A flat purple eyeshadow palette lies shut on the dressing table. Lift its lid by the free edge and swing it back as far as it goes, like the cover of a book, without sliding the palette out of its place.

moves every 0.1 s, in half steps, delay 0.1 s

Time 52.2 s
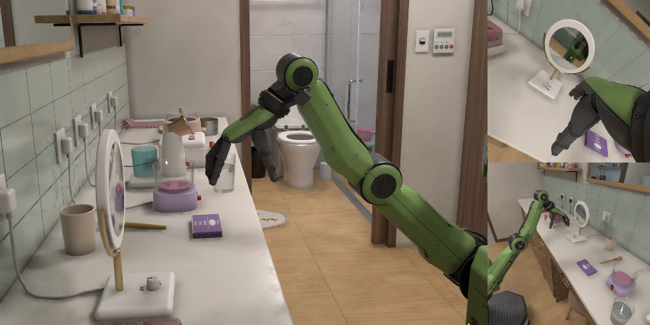C514 R498570504500600500400500492096t515488623i521606624m504606625r487607622e566577524

hold
R500498500
R500490500e500490500
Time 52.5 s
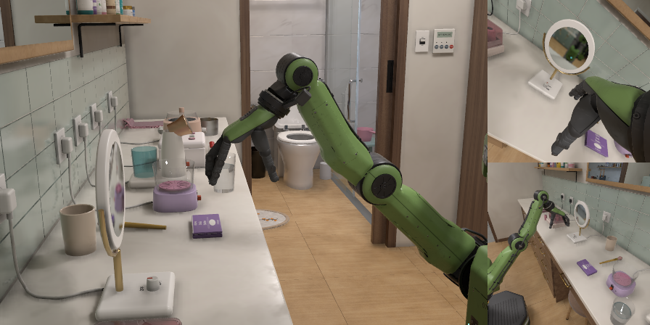C514 R498570504500600500400500492096t515488623i521606624m504606625r487607622e566577524

R500478500e498480501
R500470500e497470499
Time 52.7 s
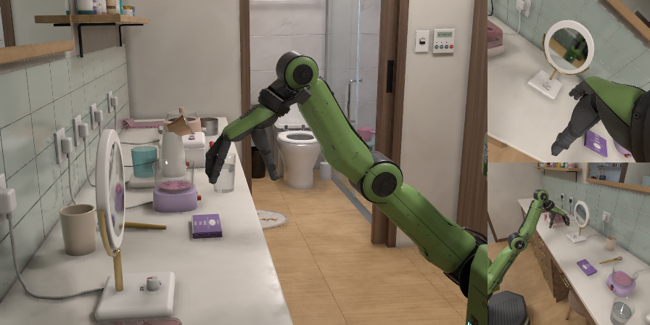C514 R498569504500600500400500492096t515488623i521606624m504606625r487607622e566576524

R500462500e504460500
R500452500e513446501
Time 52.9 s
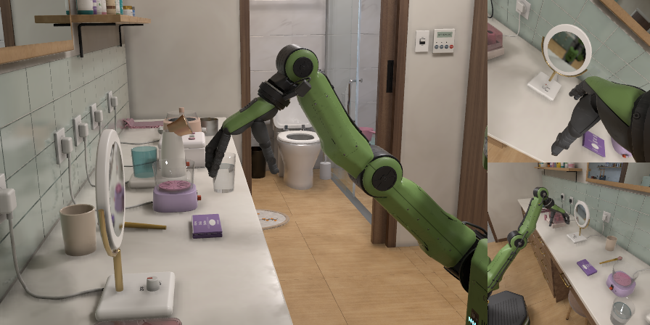C514 R498565504500600500400500492096t515488623i521606624m504606625r487607622e566573524

R499444498e520434501
R499446498e513440501
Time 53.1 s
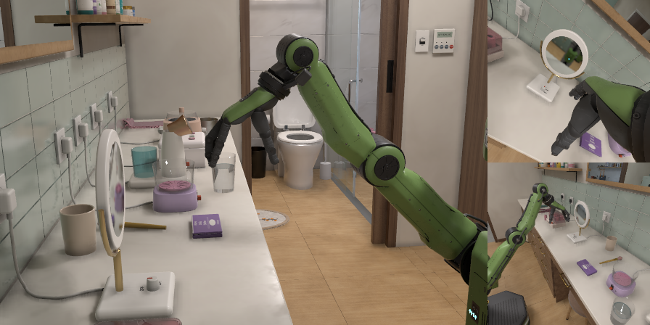C514 R498560504500600500400500492096t515488623i521606624m504606625r487607622e567568524

R499450498e506450500
R497452499e503452501
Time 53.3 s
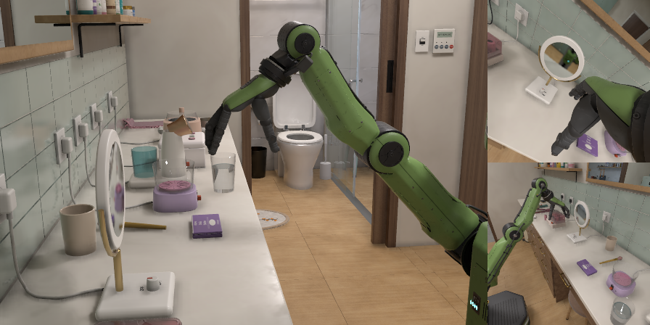C514 R498554504499600500400499492096t515488623i521606624m504606625r487607622e568561524

R497452499e502454499
R500452500e500456500
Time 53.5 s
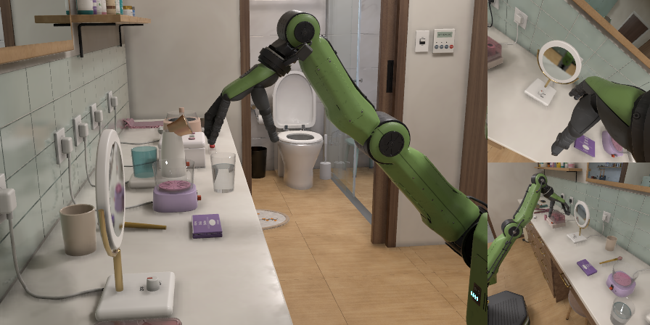C514 R498549504499600500400499492096t515488623i521606624m504606625r487607622e569556524

R500450500e503452501
R497450499e503452501
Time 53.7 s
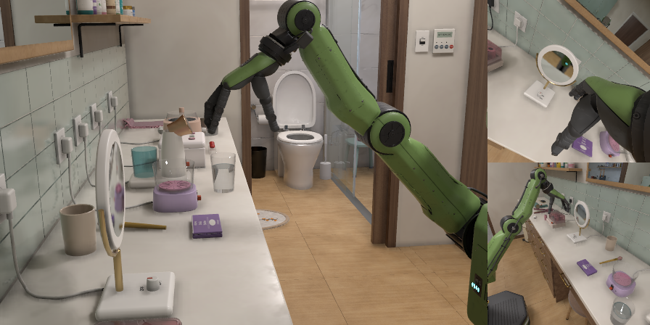C514 R498544504499600500400499492096t515488623i521606624m504606625r487607622e568551524

R497452499e502454499
R497454499e500456500
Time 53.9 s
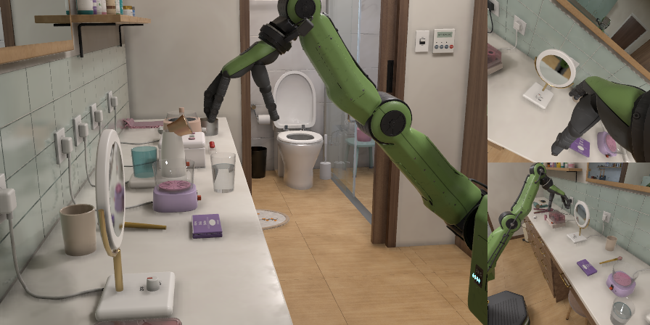C514 R498539504499600500400499492096t515488623i521606624m504606625r487607622e569546524

R497454499e500456500
R500450500e502454499
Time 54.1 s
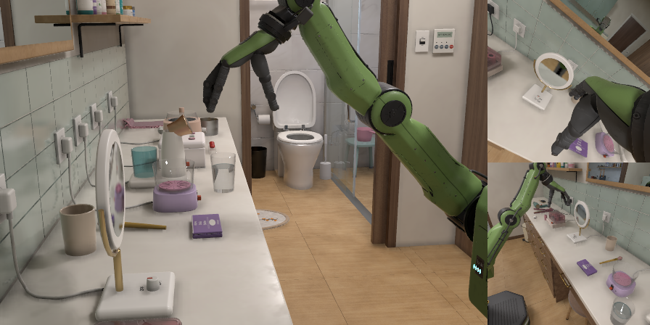C514 R498534504499600500400499492096t515488623i521606624m504606625r487607622e569541524

R500452500e500456500
R500452500e500454500
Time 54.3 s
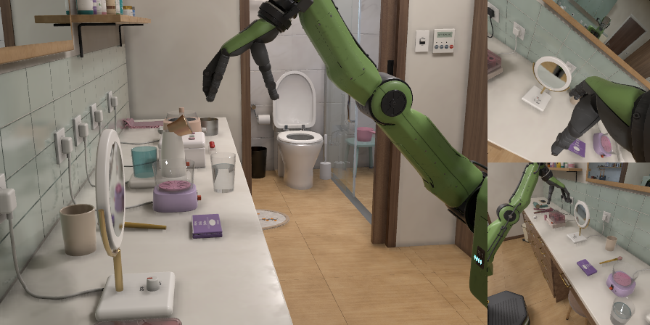C514 R498529504499600500400499492096t515488623i521606624m504606625r487607622e569536524

R497454499e500456500
R499452498e500454500
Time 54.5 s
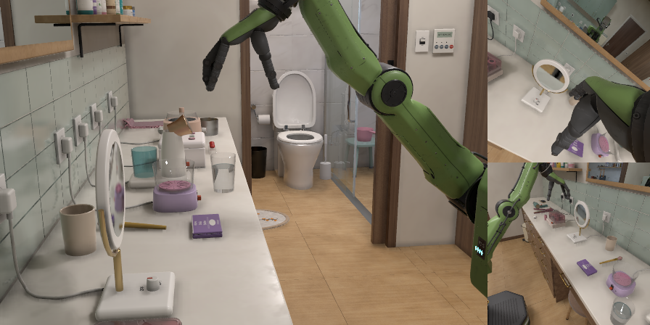C514 R498524504499600500400499492096t515488623i521606624m504606625r487607622e568531524

R499452498e500454500
R500452500e500454500
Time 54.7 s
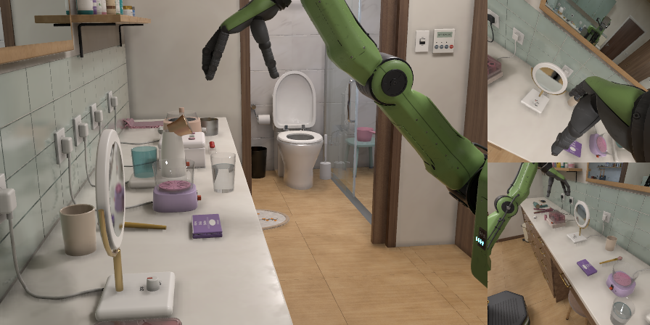C514 R498519504499600500400499492096t515488623i521606624m504606625r487607622e568526524

R498458501e494462500
R498466501e478480498
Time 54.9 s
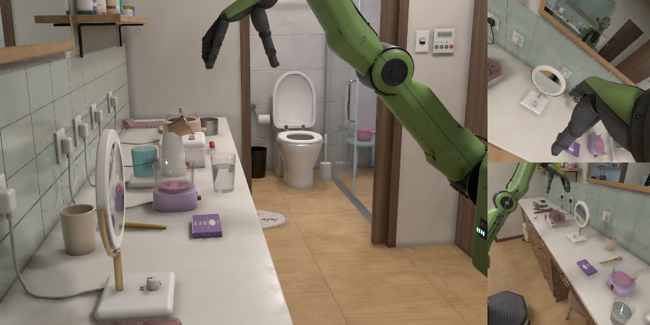C514 R498514504499600500400499492096t515488623i521606624m504606625r487607622e568521524

R497476499e482488499
R499488498e496490500
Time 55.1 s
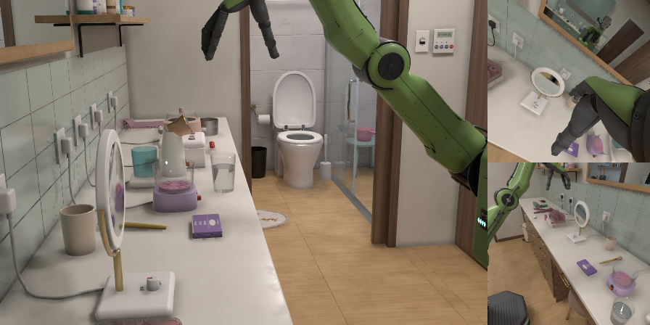C514 R498511504500600500400500492096t515488623i521606624m504606625r487607622e566518524

hold
hold
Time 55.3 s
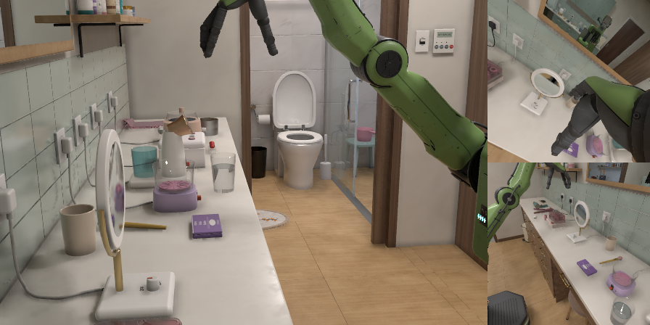C514 R498510503500600500400500492096t515488623i521606624m504606625r487607622e565517524

hold
hold
Rm500499500
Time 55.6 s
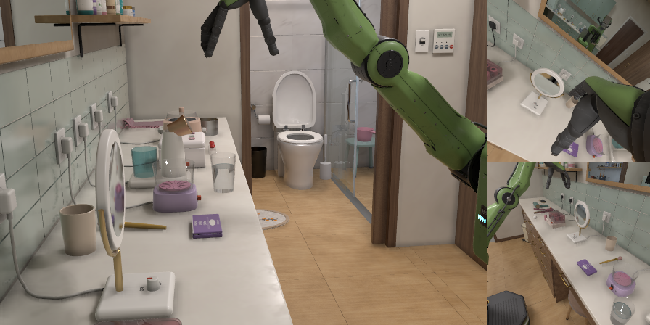C514 R498510503500600500400500492096t515488623i521606624m504606625r487607622e566517524

Ri498500500m500488501r500494501
Ri496500500m500457488r500467498
Ri495500500m502442464r502439474
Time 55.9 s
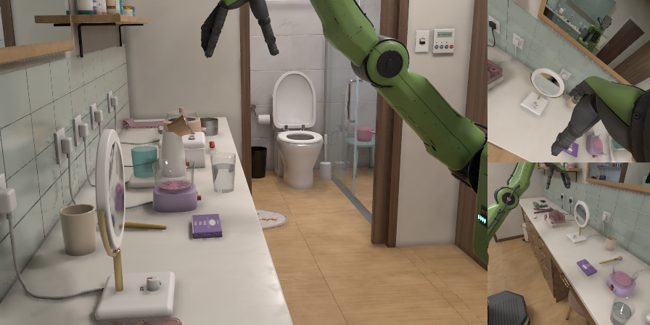C514 R498510503500600500400500492096t515488623i521606624m504603626r487605622e566517524

Rm502457455r502446453
Ri498500500m502481466r505472451
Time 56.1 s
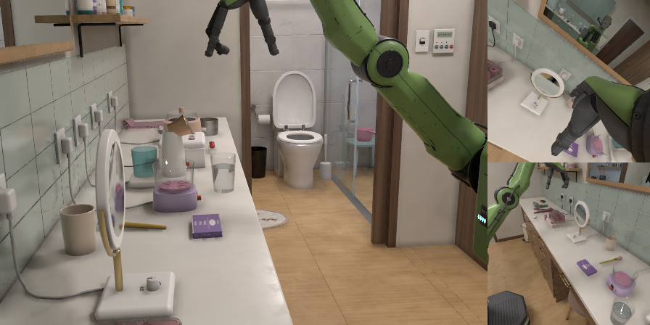C514 R498510503500600500400500492087t515488623i518605624m504574620r487583622e566517524

Rr501493474
Rm500498493
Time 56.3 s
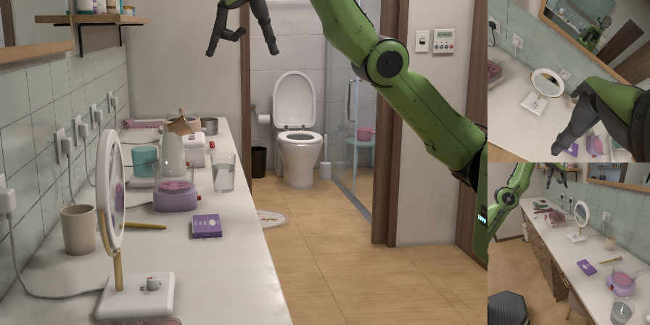C514 R498510503500600500400500492072t515488623i516604624m506545582r490541578e566517524

Rm500500496r500500495
R495504504t500507501i500493501
